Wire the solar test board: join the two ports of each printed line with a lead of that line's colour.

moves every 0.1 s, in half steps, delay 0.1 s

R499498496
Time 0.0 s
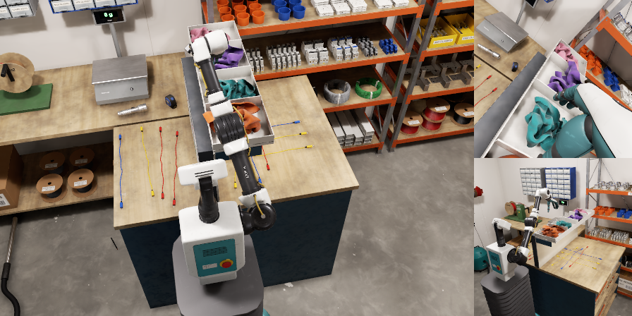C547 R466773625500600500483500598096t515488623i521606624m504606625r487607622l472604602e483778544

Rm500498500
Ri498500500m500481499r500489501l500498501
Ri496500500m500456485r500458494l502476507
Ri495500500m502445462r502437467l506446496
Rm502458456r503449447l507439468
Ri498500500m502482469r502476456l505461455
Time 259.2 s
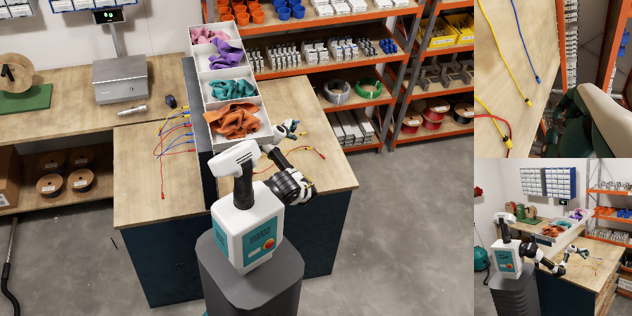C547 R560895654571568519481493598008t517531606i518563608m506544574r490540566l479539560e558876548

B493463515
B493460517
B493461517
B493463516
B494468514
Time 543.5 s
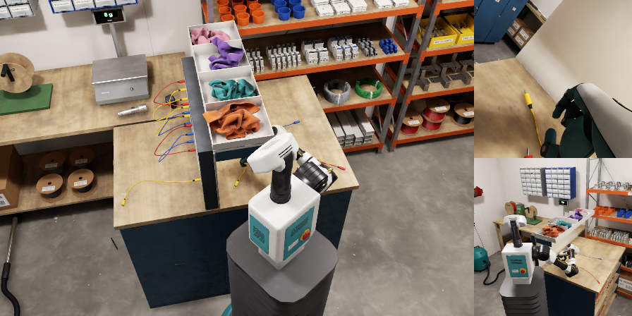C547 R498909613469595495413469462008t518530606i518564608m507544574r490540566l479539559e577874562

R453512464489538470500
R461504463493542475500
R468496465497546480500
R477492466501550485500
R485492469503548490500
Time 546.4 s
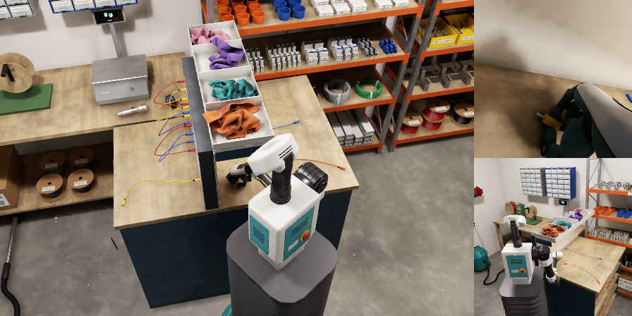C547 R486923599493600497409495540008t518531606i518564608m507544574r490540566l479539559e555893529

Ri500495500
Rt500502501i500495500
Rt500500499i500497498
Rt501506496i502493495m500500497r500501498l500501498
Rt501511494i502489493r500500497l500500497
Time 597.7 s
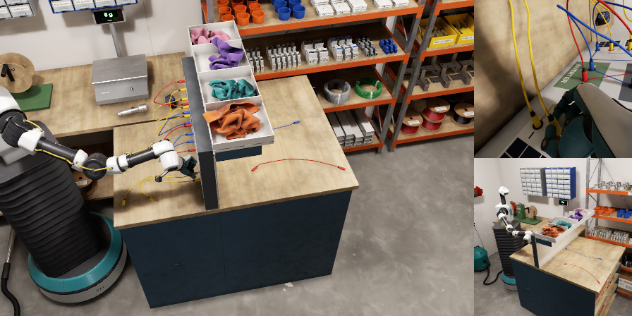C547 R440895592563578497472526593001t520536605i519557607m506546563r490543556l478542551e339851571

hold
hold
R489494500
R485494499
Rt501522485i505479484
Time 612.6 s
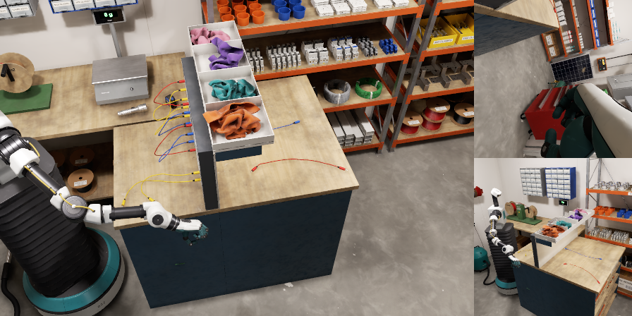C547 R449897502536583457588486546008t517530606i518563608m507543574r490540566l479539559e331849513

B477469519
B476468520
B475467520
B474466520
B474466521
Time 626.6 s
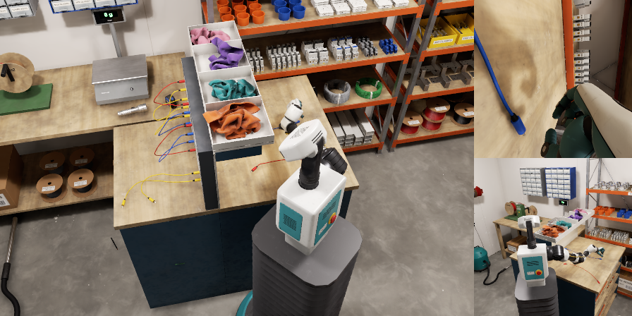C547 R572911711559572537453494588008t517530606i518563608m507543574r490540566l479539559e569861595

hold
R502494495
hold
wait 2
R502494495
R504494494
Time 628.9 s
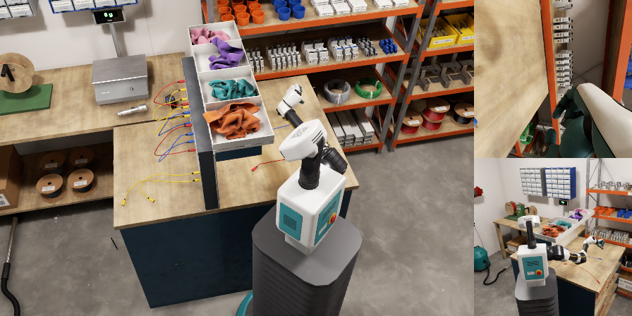C547 R572887711561571536454494588008t517530606i518563608m507543574r490540566l479539559e576860596

R501512496e499514503
R499530496e499532503
R499548496e499546503
R499548498e499546503
R501540497e501544504
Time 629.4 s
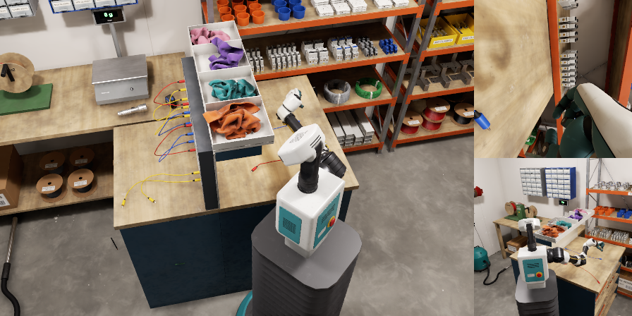C547 R571895711561571536454495588008t517530606i518563608m507543574r490540566l479539559e576866596

R501536497e501544504
R501534496e502544506
R501536496e501544504
R501530496e504542505
R501524497e505540507
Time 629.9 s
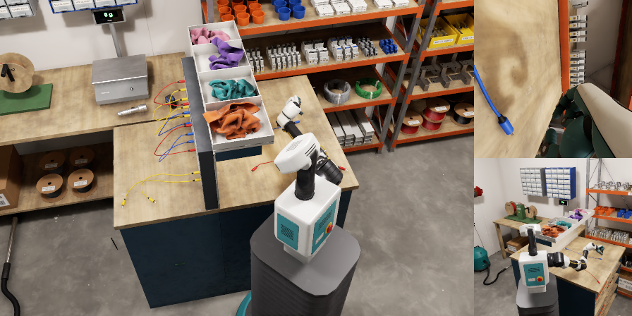C547 R572906711561571536454494588008t517530606i518563608m507543574r490540566l479539559e577879596

R501510497e505530507
hold
R501490496
hold
hold
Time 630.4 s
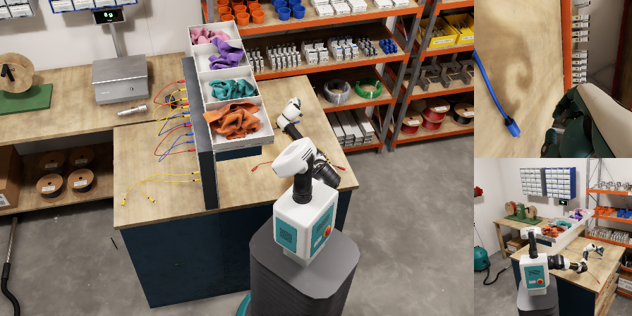C547 R572908711561571537454494588008t517530606i518563608m507543574r490540566l479539559e578885597

R498500494
R493500481501506497500
R488502466502510495500
R486514462503512497500
R491520469503512497500
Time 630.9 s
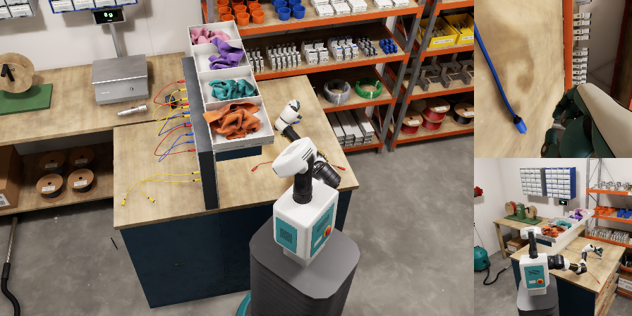C547 R570910706564569534458494590008t517530606i518563608m507543574r490540566l479539559e578887595

R495516481
hold
hold
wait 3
R499498498
hold
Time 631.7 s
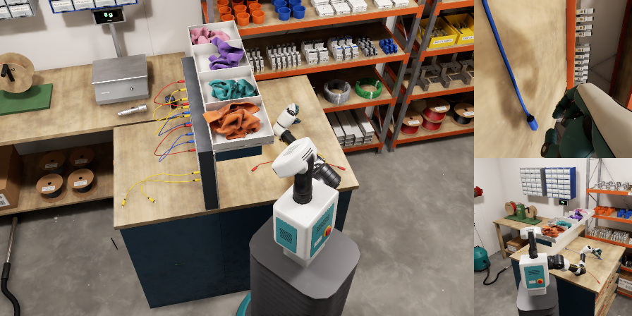C547 R569913703566568532461494592008t517530606i518563608m507543574r490540566l479539559e577890593

R499498498
hold
hold
R501504497
R501514497
R499522496502498499500
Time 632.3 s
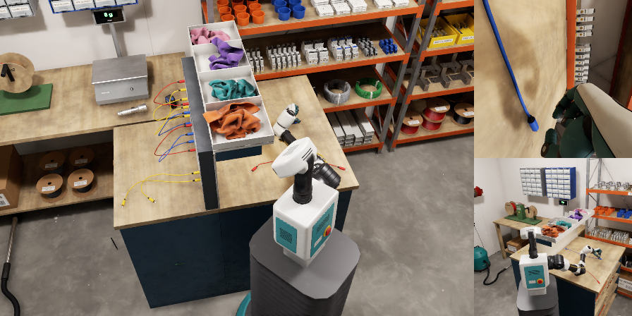C547 R569913704566568532461494592008t517530606i518563608m507543574r490540566l479539559e577890593

R499526496
R501528496500498500500
R501526497
R501518497
R499512496
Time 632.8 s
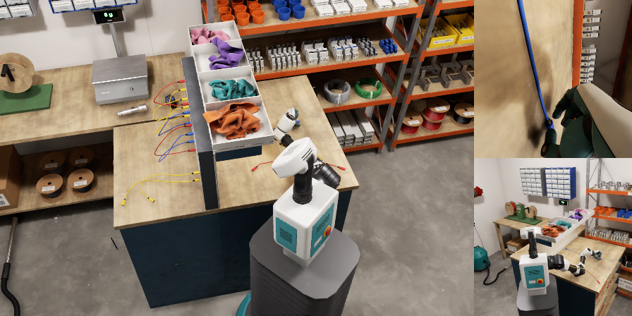C547 R569921704566568533460494592008t517530606i518563608m507543574r490540566l479539559e576892591

hold
Rt502500501
hold
Rt503499501i500501500
R501504497
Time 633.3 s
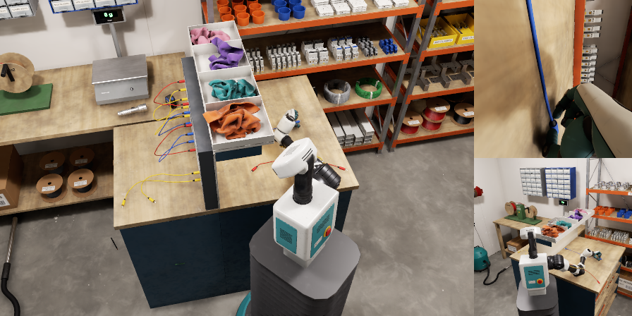C547 R569922704566568533460493591007t516531606i518563608m507543574r490540566l479539559e576892591

R501502497
R501500497t504499502
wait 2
Ri500499500
hold
Rt502504501i500495500
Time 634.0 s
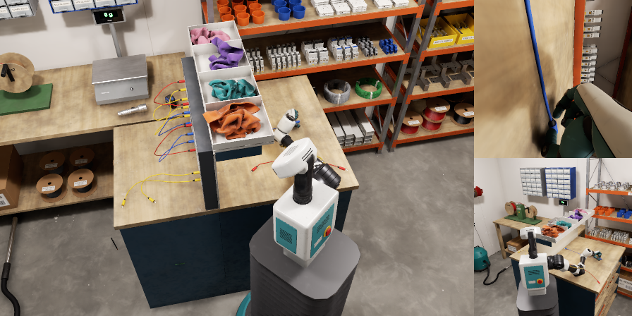C547 R569922704566568533460494591008t517531606i518564608m507543574r490540566l479539559e576892591

Rt501504500i501495500
Ri501495500
Rt501503500i501495500
Rt501498500i500499500
Rt502507496i502491495m500500498r500500499l500500499
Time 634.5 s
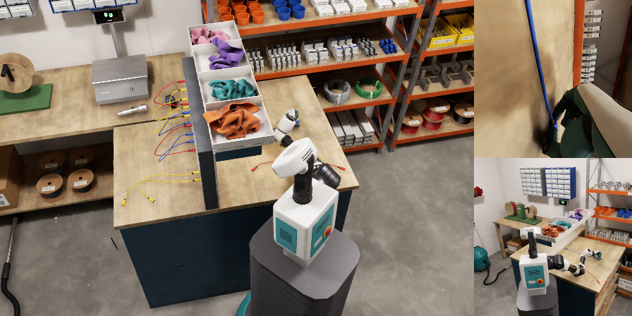C547 R569922704565568534460493591002t517534606i519559608m507543574r490540566l479539559e576892591

R501502496t503517490i504483488m500500497r500500497l500500497
Rt504524484i505477482m500500497l501500497
R500500494m500500497r500500497
R500488494t504525483i506476482m500500497r500500497l501501498
R499472492501498502500m500500497l501500498
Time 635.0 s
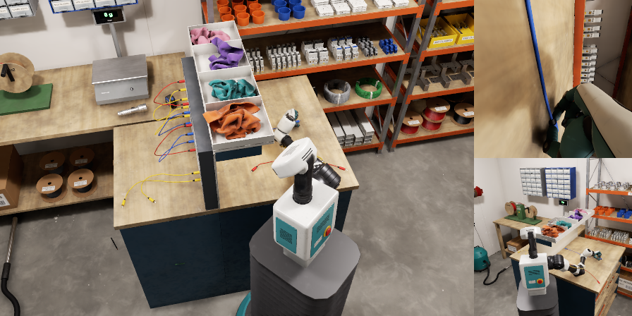C547 R569922704565568533460493591001t517535606i519558608m507543570r490540562l479539556e576892591

R496432489500494506500t504523484i505477482m500500497r500500497l500500498
R489398487498490511500t503519487i504480486m500500497r500500497l500500498
R479376490497482514500t502515490i503483489m500500497l500500498
R471370498495476515500t501513492i502486491m500500497r500501497l500501498
R467368502497470514500i502486491m500500497l500501498
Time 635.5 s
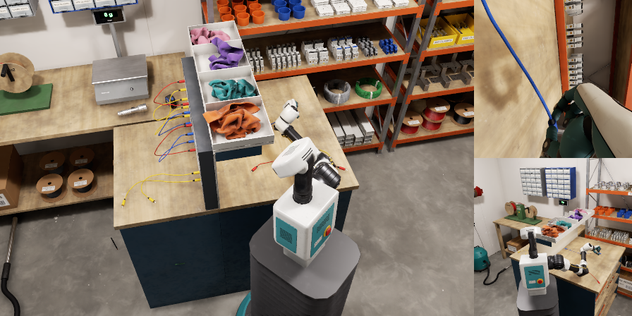C547 R565901702556573538452491587001t518535606i520558608m507543566r491540558l479540553e584888593

R467368502498468513500t502515491i502484489m500501498
R466370495501466508500t503517490i501482487r499501499l500501499
R466370489504464505500t504520488i503479485m500501499r499502499
R464372483506464504500i505480485m500501499l500501499
R467372478507464502500t503521487
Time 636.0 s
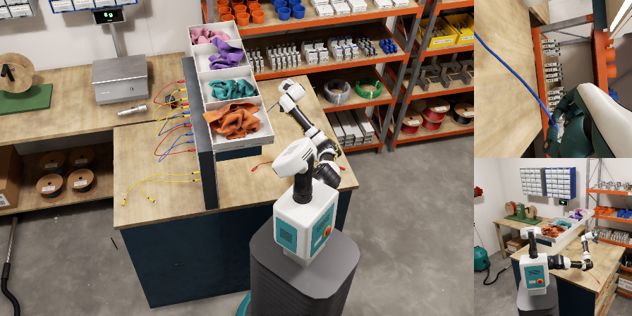C547 R557871703538577551431487571002t517534606i519558608m507544563r490542556l478541551e590874601

R468372471508462499500t503520487r500501500
R470372464512460498500
R472376457514460497500t504523484i506478483
R475378454515460495500t504525482i506476481
R477382449518460491500
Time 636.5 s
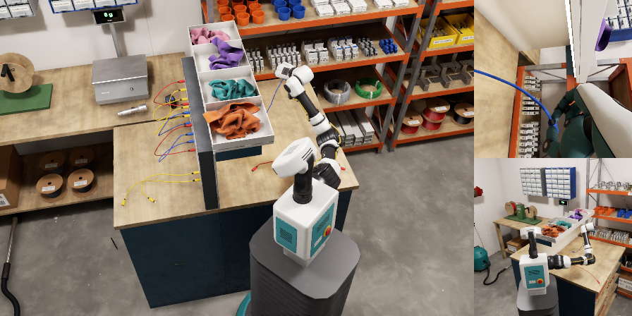C547 R547836695516570569409483538002t518534606i518558608m507545562r490543556l478542550e592862607

R477388442519460489500
R481402443517464489500
R485418448516468490500
R490430450516472490500
R492432448517472489500t502522484i505479484r500501499
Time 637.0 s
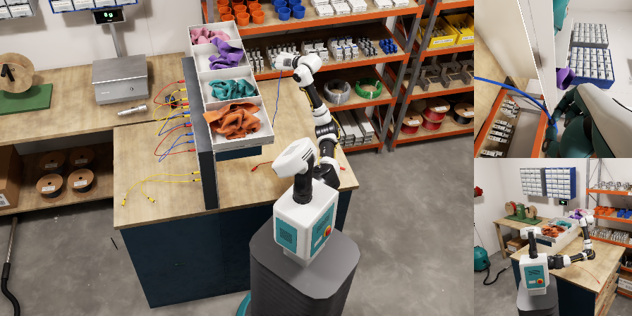C547 R541810682498557582401489505002t518534607i518557608m507545562r490543556l478542550e589852610

R492434443519472489500t501518488i504483488
R494434436523468487500t500514491i503486491m500500499
R496432425528464483500t501516490i504484490
R498430413532460478500t501519488i504482488
R499436409536458476500t502521486i505480485m500500501
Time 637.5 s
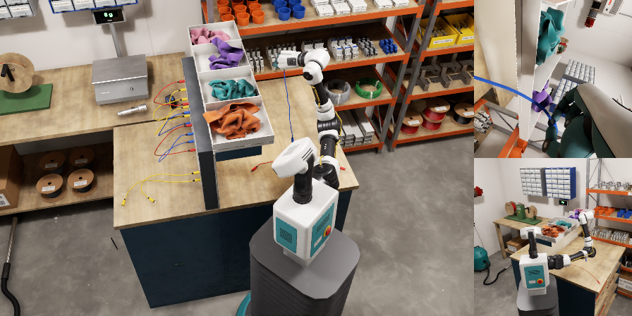C547 R539793665479540589403505475002t518534607i518557608m507545562r490544555l478542550e590844611

R500450413535458474500t502523484i505478483
R505466421535462474500t503525481i506476480
R506478434533464475500i506476481
R506490453529472479500
R503496473521480486500
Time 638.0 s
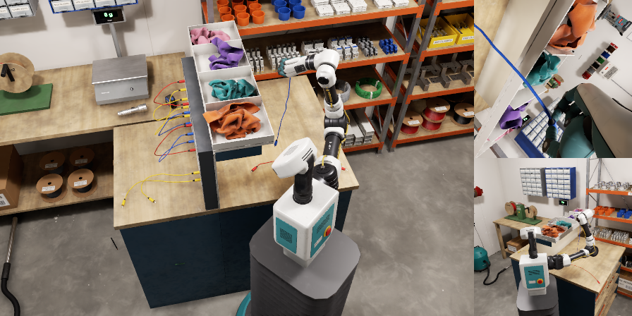C547 R540783645454518587421538451002t518534607i518557608m507545563r490544555l478542550e596837610

R500498487510488492500t502524483i505477482
R498498494t501520487i504480486m500500499
Rt501516490i504484489m500501498r499501499l500501499
R497496499500500500500t500512492i502488492
Rm499500500r499500500
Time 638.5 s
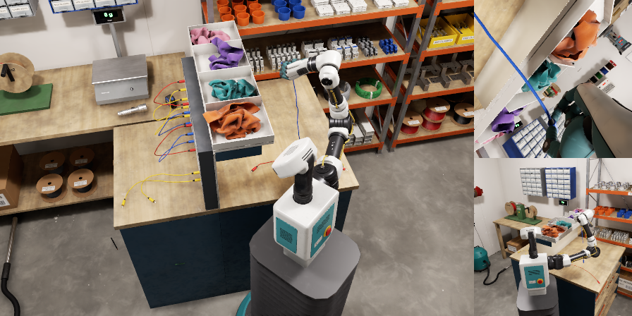C547 R540783643449515585427545448002t517534607i518558609m507546561r490544555l478542550e601836608

Rm500499501r500499500l500499501
hold
hold
hold
hold
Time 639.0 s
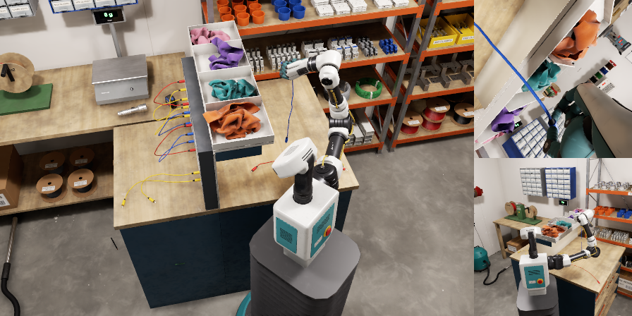C547 R540783643449515585427545448002t516535606i518558609m507545562r490543555l477542550e601836608

hold
hold
hold
hold
Rt502511494m500500501r500500501
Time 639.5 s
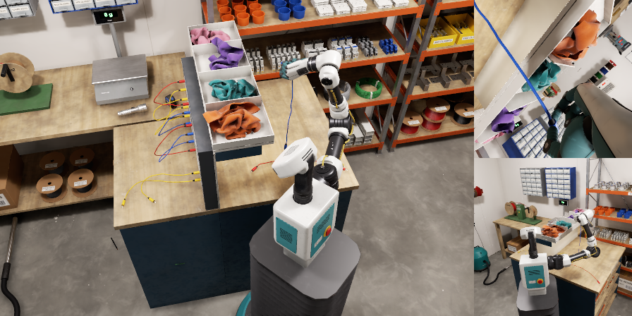C547 R540783643449515585427545448002t516535606i518558609m507545562r490543555l477542550e601836608

hold
hold
hold
hold
hold
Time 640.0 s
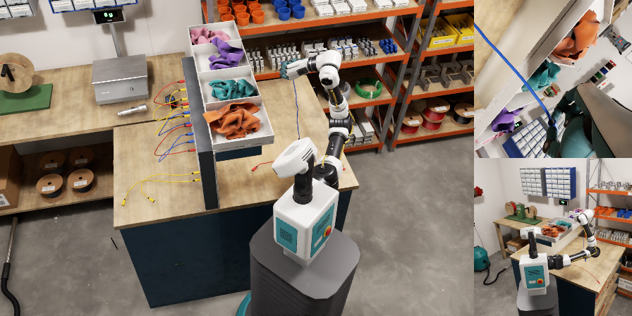C547 R540783643449515585427545448002t517534606i518558608m507545563r490543556l477542550e601836608

hold
hold
hold
hold
hold
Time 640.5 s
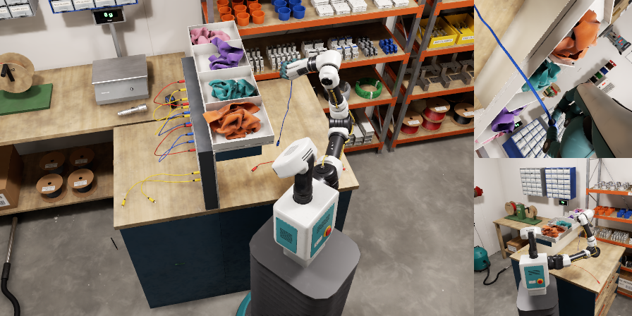C547 R540783643449515585427545448002t517534606i518558608m507545563r490543556l477542550e601836608

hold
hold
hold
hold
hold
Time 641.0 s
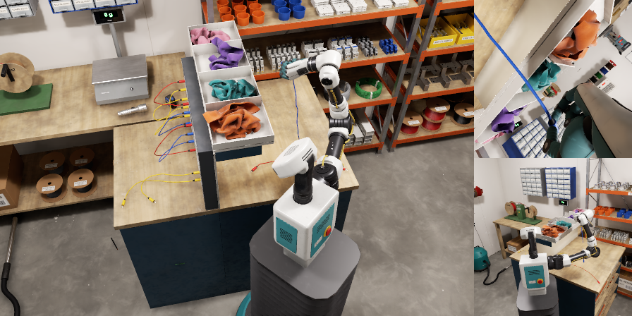C547 R540783643449515585427545448002t517534606i518558608m507545563r490543556l477542550e601836608

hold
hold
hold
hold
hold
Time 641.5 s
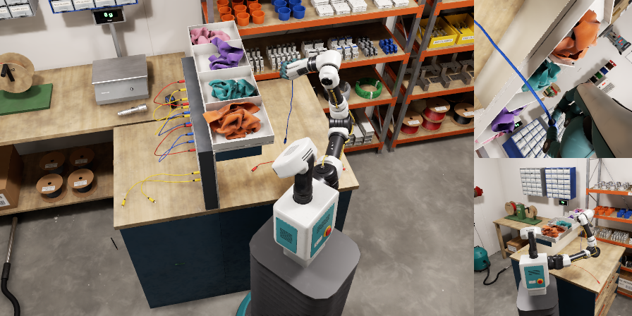C547 R540783643449515585427545448002t517534606i518558608m507545563r490543556l477542550e601836608

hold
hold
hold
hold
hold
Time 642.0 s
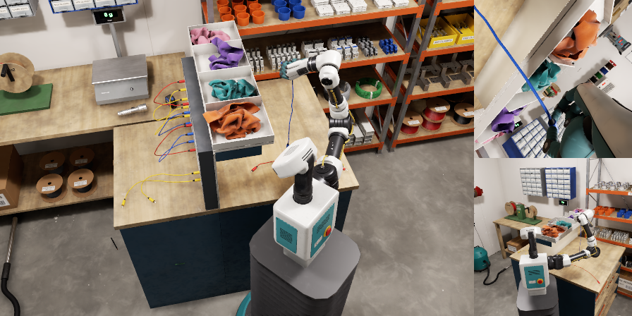C547 R540783643449515585427545448002t517534606i518558608m507545563r490543556l477542550e601836608

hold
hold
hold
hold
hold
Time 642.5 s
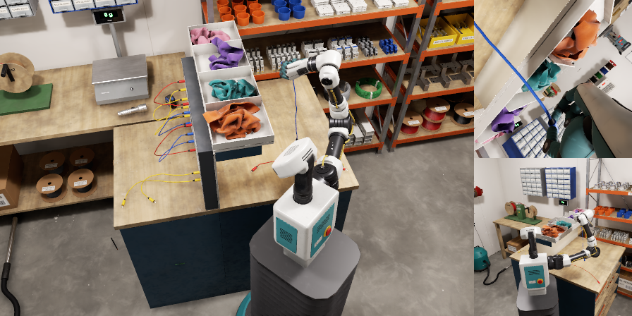C547 R540783643449515585427545448002t517534606i518558608m507545563r490543556l477542550e601836608

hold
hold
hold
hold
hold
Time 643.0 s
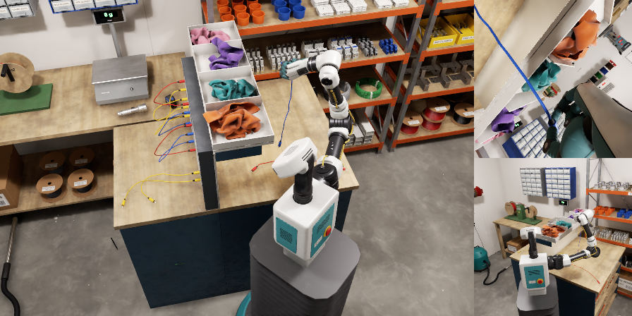C547 R540783643449515585427545448002t517534606i518558608m507545563r490543556l477542550e601836608

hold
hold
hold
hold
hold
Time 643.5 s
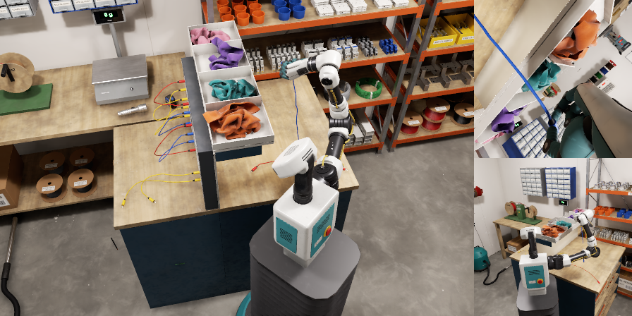C547 R540783643449515585427545448002t517534606i518558608m507545563r490543556l477542550e601836608

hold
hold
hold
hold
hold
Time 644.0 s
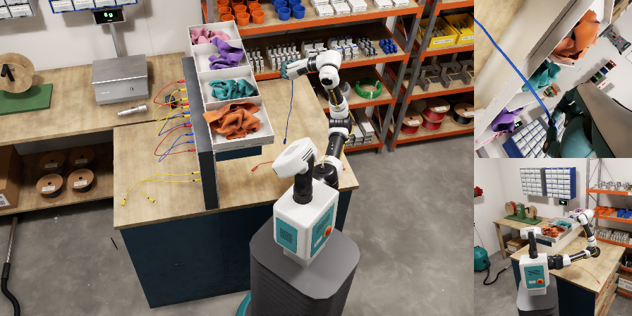C547 R540783643449515585427545448002t517534606i518558608m507545563r490543556l477542550e601836608

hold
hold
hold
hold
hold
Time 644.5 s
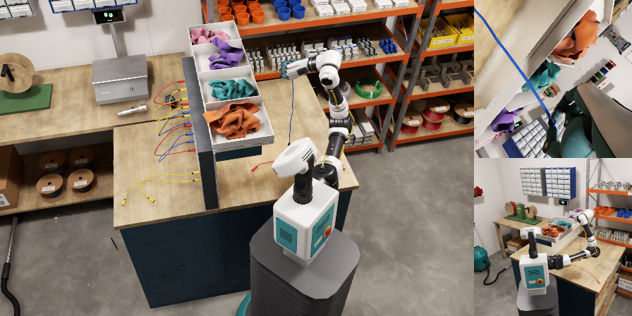C547 R540783643449515585427545448002t517534606i518558608m507545563r490543556l477542550e601836608

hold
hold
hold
Rt501511494i503487491l501500500
hold
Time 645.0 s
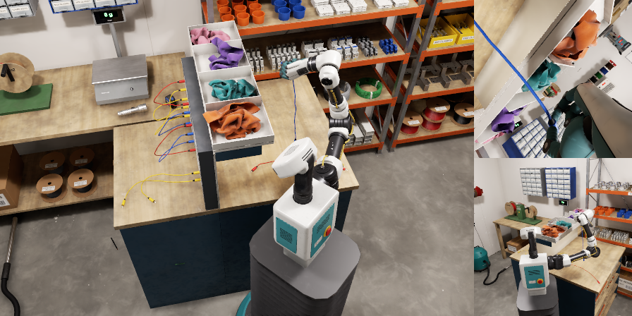C547 R540783643449515585427545448002t517534606i518558608m507545563r490543556l477542550e601836608

hold
hold
hold
hold
hold
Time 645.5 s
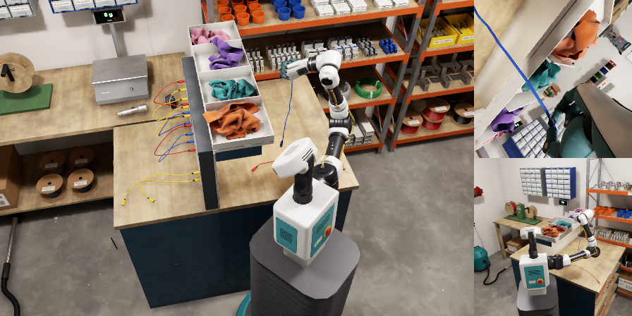C547 R540783643449515585427545448002t517534606i518557608m507545563r490543556l478542551e601836608

hold
hold
hold
hold
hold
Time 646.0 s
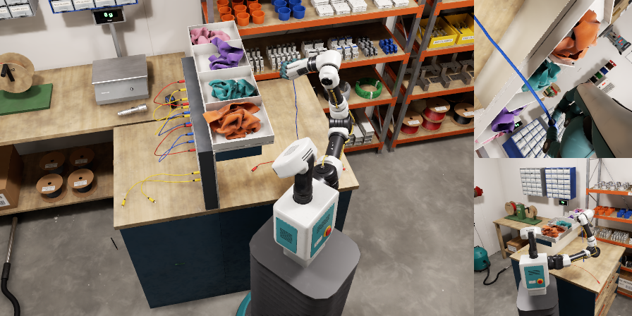C547 R540783643449515585427545448002t517534606i518557608m507545563r490543556l478542551e601836608

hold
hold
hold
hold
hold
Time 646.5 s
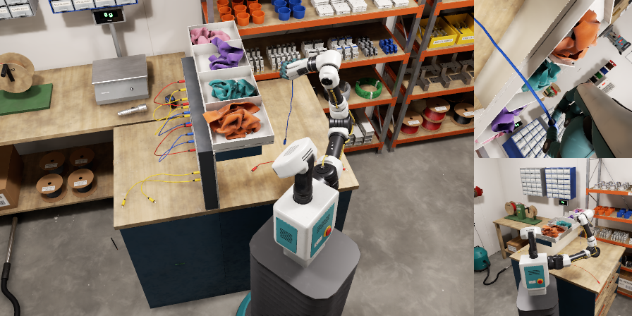C547 R540783643449515585427545448002t517534606i518557608m507545563r490543556l478542551e601836608

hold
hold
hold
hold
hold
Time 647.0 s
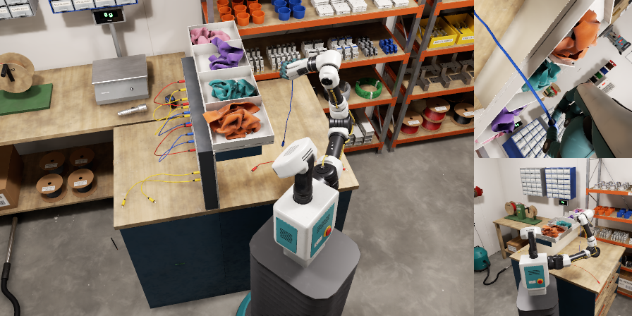C547 R540783643449515585427545448002t517534606i518557608m507545563r490543556l478542551e601836608

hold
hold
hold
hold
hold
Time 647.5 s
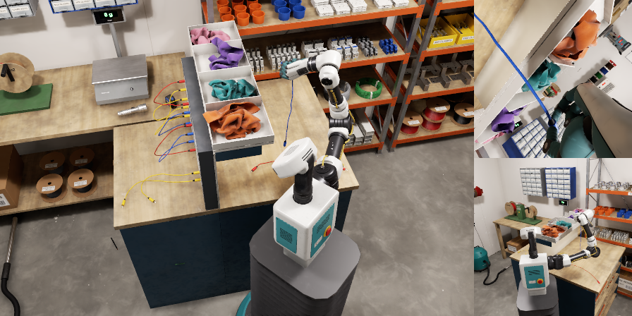C547 R540783643449515585427545448002t517534606i518557608m507545563r490543556l478542551e601836608

R499492496e511496496
R501480496e511484494
R501462496e509468495
R501446496e499456498
R499438496e484450502
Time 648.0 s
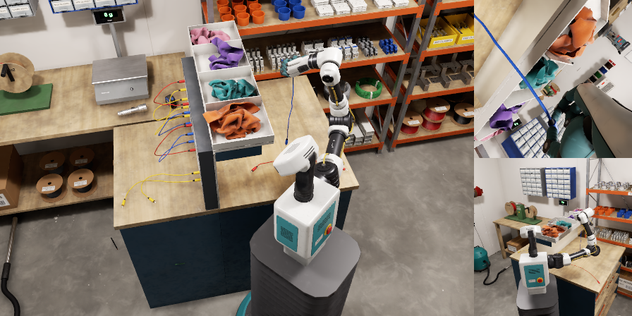C547 R540778643449515585427545448002t517534606i518557608m507545563r490543556l478542551e601833608

R497438497e478450504
R495448498e496454499
R496454499e509458495
R497454499e511458494
R497460499e524460491
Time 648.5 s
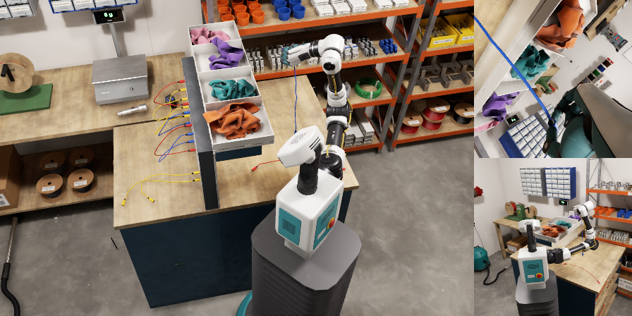C547 R540764643449515585427545448002t517534606i518557608m507545563r490543556l478542551e596820609

R496474499e543470484
hold
hold
hold
hold
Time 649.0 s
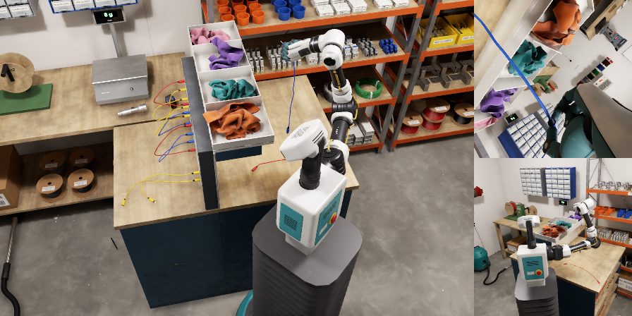C547 R540761643449515585427545448002t517534606i518557608m507545563r490543556l478542551e601814607

hold
hold
hold
hold
hold
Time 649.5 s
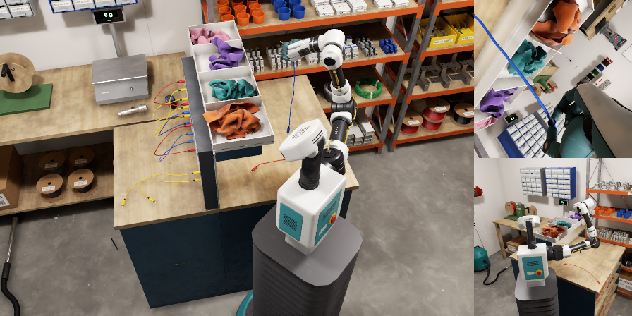C547 R540761643449515585427545448002t517534606i518557608m507545563r490543556l478542551e600814607

hold
hold
hold
B500501499
B499503497
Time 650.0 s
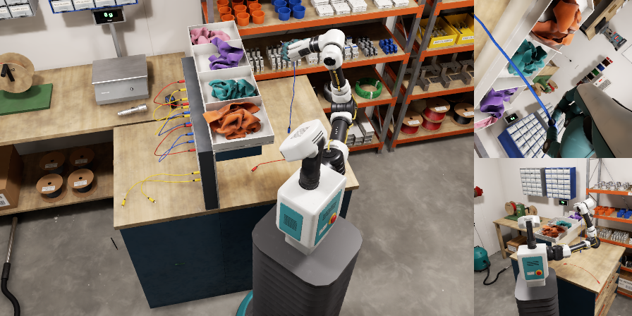C547 R540761643449515585427545448002t517534606i518557608m507545563r490543556l478542551e600814607

B499507494
B498510492
B498513489
B497515487
B497518484
